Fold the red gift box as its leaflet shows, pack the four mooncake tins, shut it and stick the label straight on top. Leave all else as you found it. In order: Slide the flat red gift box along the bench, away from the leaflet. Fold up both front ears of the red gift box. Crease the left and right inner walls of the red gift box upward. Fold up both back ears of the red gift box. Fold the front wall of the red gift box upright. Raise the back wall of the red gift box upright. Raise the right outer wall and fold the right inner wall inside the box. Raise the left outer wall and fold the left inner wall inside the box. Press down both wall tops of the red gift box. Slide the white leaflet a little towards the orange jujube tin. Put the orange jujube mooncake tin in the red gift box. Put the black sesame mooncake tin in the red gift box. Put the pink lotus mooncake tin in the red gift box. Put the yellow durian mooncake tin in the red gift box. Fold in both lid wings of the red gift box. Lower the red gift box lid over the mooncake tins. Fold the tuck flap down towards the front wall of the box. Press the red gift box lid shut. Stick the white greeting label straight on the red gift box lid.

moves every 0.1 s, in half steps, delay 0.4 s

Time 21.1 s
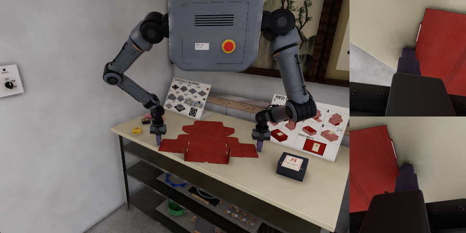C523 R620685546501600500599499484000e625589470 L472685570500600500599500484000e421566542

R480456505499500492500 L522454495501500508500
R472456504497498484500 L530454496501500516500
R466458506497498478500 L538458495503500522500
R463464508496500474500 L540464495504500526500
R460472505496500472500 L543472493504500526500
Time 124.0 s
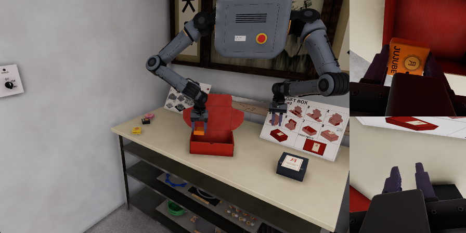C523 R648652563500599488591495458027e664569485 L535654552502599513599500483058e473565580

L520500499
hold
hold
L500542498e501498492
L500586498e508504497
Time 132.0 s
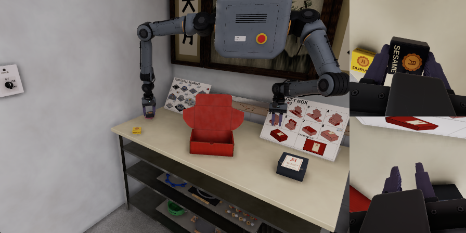C523 R648652563500599488591495458027e664569485 L452662637497599514598500520058e458520614

L552486409500514500500
L552488411500514500500
L552488411500512500500
L554490411500512500500
L554492411500512500500
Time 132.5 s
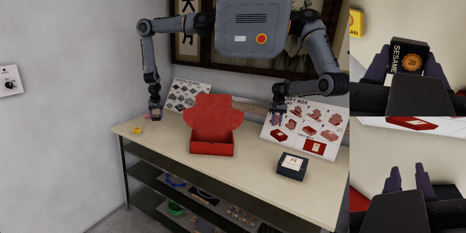C523 R648652563500599488591495458027e664569485 L467658612499599514600500508058e458515615

L556492414500512500500
L558494414500510500500
L560498414500510500500
L562498414500510498500
L560498416500510500500
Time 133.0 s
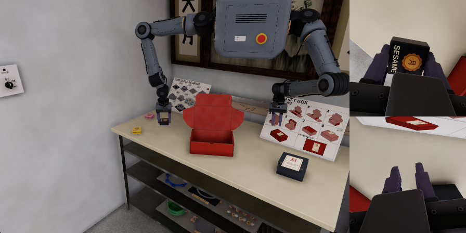C523 R648652563500599488591495458027e664569485 L482655587500599514600500496058e457520609

L563498422500508500500
L571500433500506500500
L580500449500504500500
L588500466500504500500
L598500481
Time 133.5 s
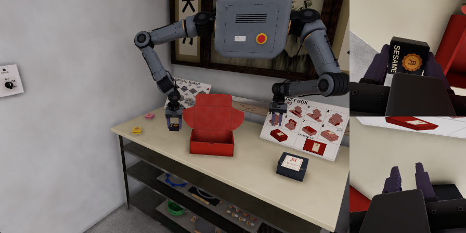C523 R648652563500599488591495458027e664569485 L498655564502599514599500486058e456533594

L603500491e536558444
L605498495
L596500496
L560500496
hold
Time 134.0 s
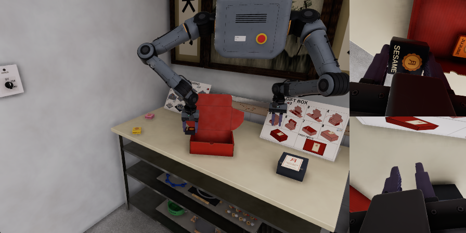C523 R648652563500599488591495458027e664569485 L523655553502599514599500483058e462547575

hold
hold
hold
hold
L500542500
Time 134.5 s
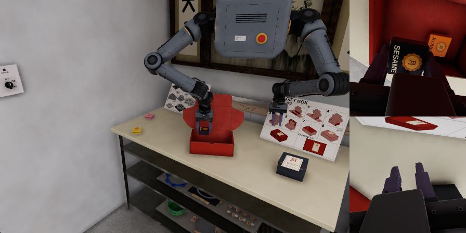C523 R648652563500599488591495458027e664569485 L539654553502599514599500483058e471558563

L502584500
L502600500
L500596498
L500578500e526532506
L500558500498500500514
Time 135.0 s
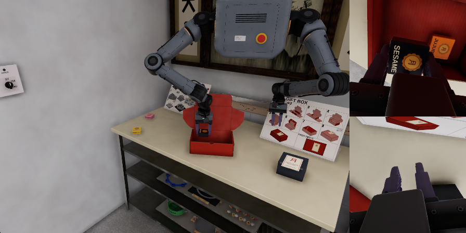C523 R648652563500599488591495458027e664569485 L539661553502599514599500483058e472559564

L500530500
hold
L500500498
hold
hold
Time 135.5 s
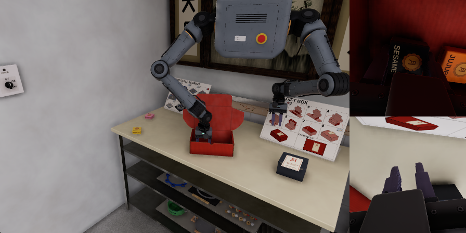C523 R648652563500599488591495458027e664569485 L539682553502599514599500483058e479568564

hold
hold
L498454498
L498410494
L495396492
L490402493502500500511
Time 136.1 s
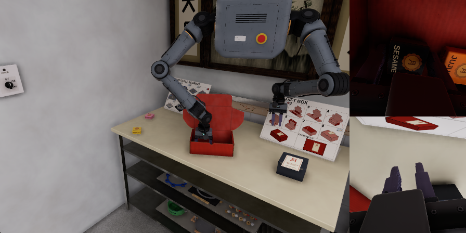C523 R648652563500599488591495458027e664569485 L539683552502599513599500483072e479568564

L470422500504500498500
L444448504506500498500e462456526
L417472508510500499500e461454537
L403490511512500499500e463452542
L399498515512498499500e469454542
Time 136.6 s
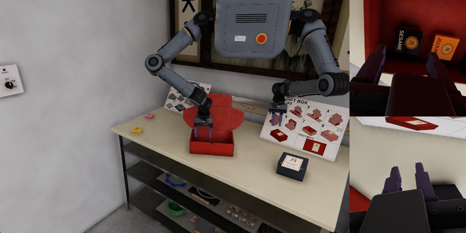C523 R648652563500599488591495458027e664569485 L538660551503599514599499483072e472560564

L400500523512496499500
L409500538508490499500
L418500553506484500500
L429500571504478500500
L436500580500474500500
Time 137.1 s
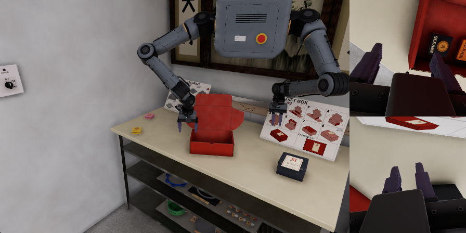C523 R648652563500599488591495458027e664569485 L513655555504597523599500484083e462547574

L438500588500472500500
L440502590500470500500
L444504590500470500500
L448504591500470500500
L452506593500470500500
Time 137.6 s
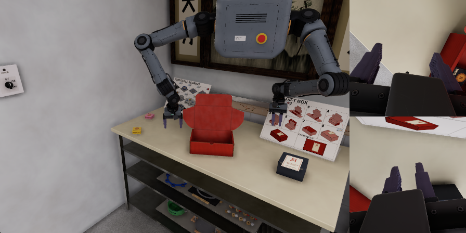C523 R648652563500599488591495458027e664569485 L493655572499596527600500503083e457536588

L455508595500470500500
L461510596500468500500
L465510598498468500500
L467510598498470500500
L467512598500470500500
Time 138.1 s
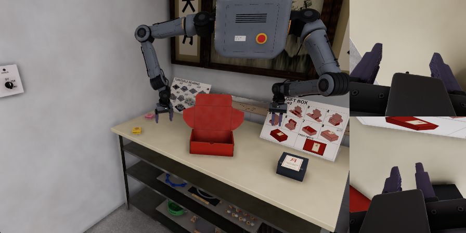C523 R648652563500599488591495458027e664569485 L478656597492596526595500531083e456524605

L467512598500468500500
L469512598498468500500
L469512598498468500500
L467512596500468502500
L467512596500470502500
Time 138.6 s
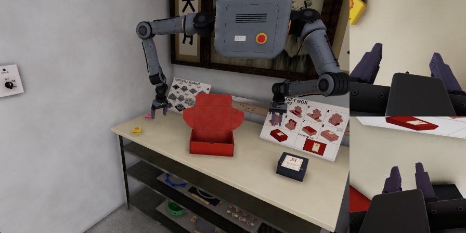C523 R648652563500599488591495458027e664569485 L468659625485596523582499558083e458518613

L469512596500470500500
L469512598500470500500
L467512598500470500500
L467512598500468500500
L472512590498470500500
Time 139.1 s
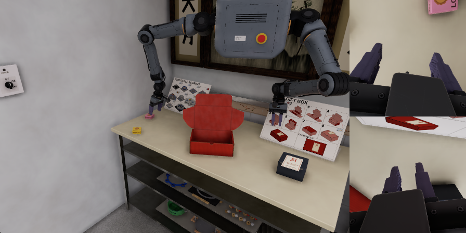C523 R648652563500599488591495458027e664569485 L459663652478596517561500579083e459524614

L484506555498484502500
L495502518500496502500
hold
hold
L490532503
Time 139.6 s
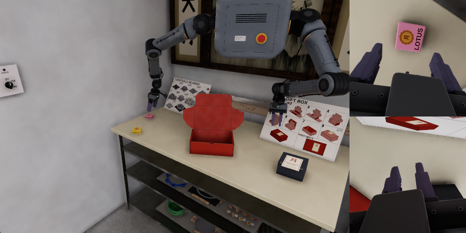C523 R648652563500599488591495458027e664569485 L451666678475596510536500593083e466544617

L480564507
L480578505
L480570507500500500469
L488544505
L496518504
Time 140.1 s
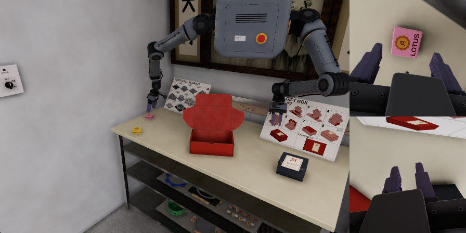C523 R648652563500599488591495458027e664569485 L449671679475596509536500593083e469549619

hold
hold
hold
hold
L498500500500500500493
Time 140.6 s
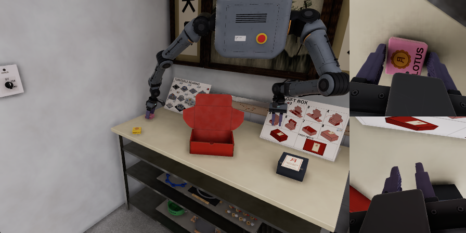C523 R648652563500599488591495458027e664569485 L446683680475596509536500593064e483562624

L498500500500500500504
L500500500
hold
L500496500502500500505
L500472498
L501444492e438444474
L503422478e424418469
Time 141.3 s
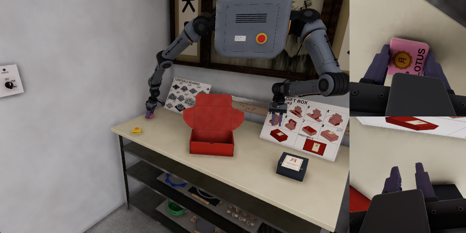C523 R648652563500599488591495458027e664569485 L445683680475596509536500593058e483562625

L513418459498504500500
L524440435498514500500
L534464418500524500500
L538480406500530498500
L539488400498532498500
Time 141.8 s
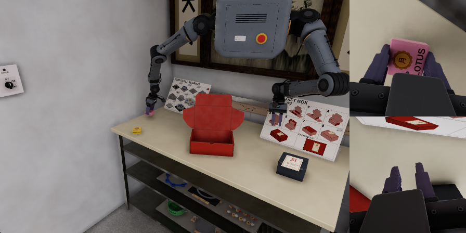C523 R648652563500599488591495458027e664569485 L446672678474596510536500593058e471551619

L537490398500532498500
L539490398500532498500
L537488398500532500500
L537488400500534500500
L537490400500534500500
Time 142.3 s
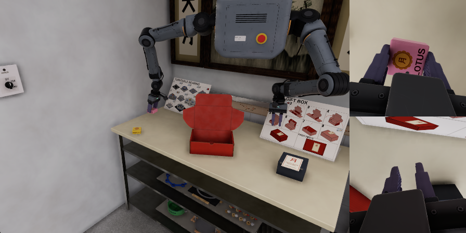C523 R648652563500599488591495458027e664569485 L455662655477596515556500583058e459527614

L537490400500532500500
L539488400500532500500
L539488400500532500500
L539490400500532500500
L541492401500532498500
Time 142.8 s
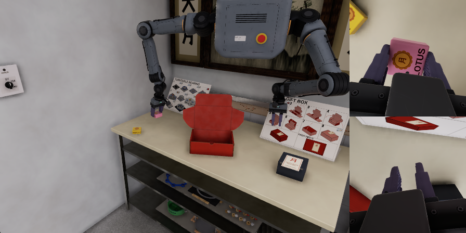C523 R648652563500599488591495458027e664569485 L465659627483596521579500561058e458517614

L545492403502532498500
L549494405502532500500
L554496405500532500500
L558496408500532500500
L560498410500530500500
